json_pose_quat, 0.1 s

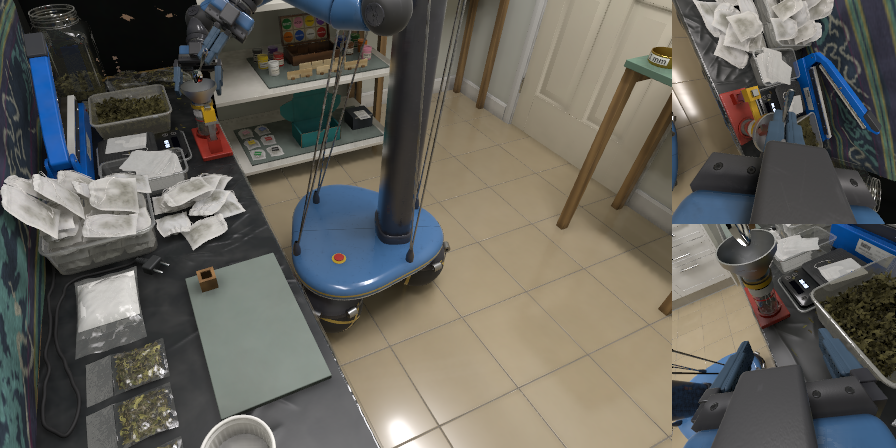R 457 33 72, -3 85 -53, 100 3 1, 94. L 387 185 217, 58 50 -64, 80 -19 57, 6. Base. Camera 164 1178 595, -5 -75 -66, -100 6 1
{"right": {"position": [0.457, 0.033, 0.072], "rotation": [0.346, -0.608, -0.630, -0.338], "gripper": 0.094}, "left": {"position": [0.387, 0.185, 0.217], "rotation": [0.026, 0.647, 0.635, 0.421], "gripper": 0.006}, "base": [0.000, 0.000, 0.000]}

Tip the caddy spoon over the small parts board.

{"left": {"rotation": [0.024, 0.644, 0.638, 0.421], "gripper": 0.000}}
